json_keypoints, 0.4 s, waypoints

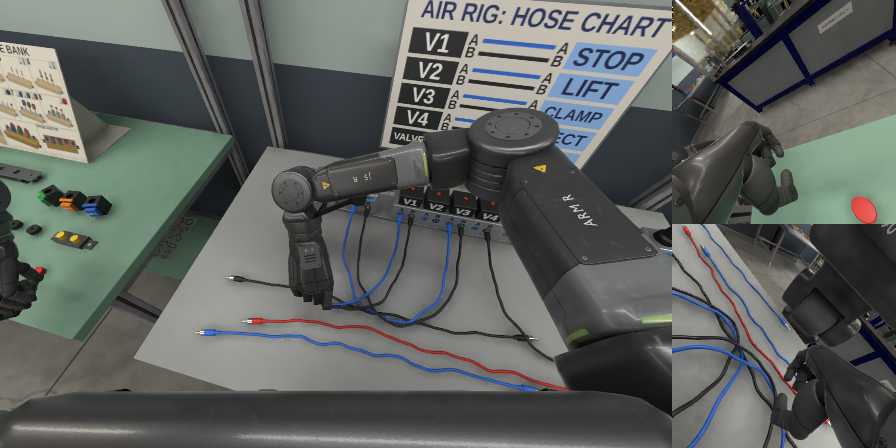R 263 32 919, 0 0 -100, -98 -19 0, 9, tips 18 30 107, 18 64 108, 6 43 74, -10 41 66, -21 39 60. L 242 618 917, 0 0 -100, 100 5 0, 10, tips 18 -29 106, 17 -65 108, 6 -43 74, -10 -41 66, -21 -39 60. Base. Head 0 54. Camera 69 5 1425, 58 0 -82, 0 -100 0
{"right": {"points": [262.9, 32.0, 1038.9, 277.4, 34.4, 918.9, 248.9, 28.8, 918.9], "thumb": [17.7, 29.8, 106.5], "index": [17.7, 64.4, 107.7], "middle": [6.4, 43.4, 74.0], "ring": [-9.9, 40.6, 66.3], "little": [-21.1, 38.7, 59.9]}, "left": {"points": [241.6, 617.7, 1037.1, 256.4, 618.5, 917.1, 226.8, 617.0, 917.1], "thumb": [17.7, -29.3, 106.2], "index": [17.5, -64.6, 108.1], "middle": [6.4, -43.2, 74.3], "ring": [-9.8, -40.7, 65.7], "little": [-21.5, -39.4, 59.9]}, "base": [0.0, 0.0, 0.000], "head": [-0.001, 0.944]}

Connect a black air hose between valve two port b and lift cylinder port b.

{"right": {"points": [263.3, 31.6, 1038.8, 278.1, 33.9, 918.9, 249.0, 28.2, 918.8], "thumb": [17.7, 29.8, 106.0], "index": [17.9, 64.4, 107.3], "middle": [6.4, 43.6, 73.9], "ring": [-9.9, 40.6, 66.5], "little": [-20.8, 38.7, 59.9]}, "left": {"points": [242.1, 617.2, 1037.5, 257.0, 618.1, 917.5, 227.3, 616.5, 917.5], "thumb": [17.6, -29.3, 106.2], "index": [17.2, -64.2, 108.1], "middle": [6.3, -43.2, 74.4], "ring": [-9.8, -40.7, 65.8], "little": [-20.9, -39.6, 59.5]}, "base": [-7.2, -48.8, -0.037], "head": [-0.003, 0.943]}
